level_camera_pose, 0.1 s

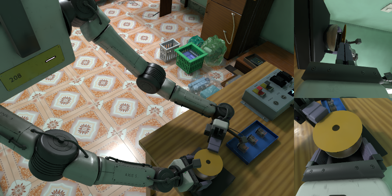R 182 785 354, 83 44 34, 37 0 -93, 89. L 238 745 422, -40 0 -92, 0 -100 0, 1. Base. Camera 849, 0 74 67, 100 0 0
R546696339583544534537500407089 L559686355460500408500400500001 B500500500

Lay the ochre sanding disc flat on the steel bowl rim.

R546696339583544534537500407087 L560687355460500408500400500000
